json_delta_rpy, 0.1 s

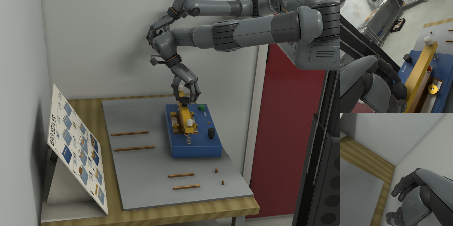R 560 -402 282, 0 0 -100, 100 -1 0, 34, tips 16 22 124, 26 72 125, 6 72 125, -13 40 67. L 465 -77 169, 1 0 -100, 88 -48 1, 35, tips 16 -21 123, 26 -72 124, 6 -73 125, -14 -43 56. Base. Camera 591 1430 840, -4 -90 -44, -100 3 3

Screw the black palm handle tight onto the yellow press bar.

{"right": {"grip": 0.36}, "left": {"rotation": {"roll": -0.1, "pitch": -0.3, "yaw": 11.5}, "grip": 0.38}}
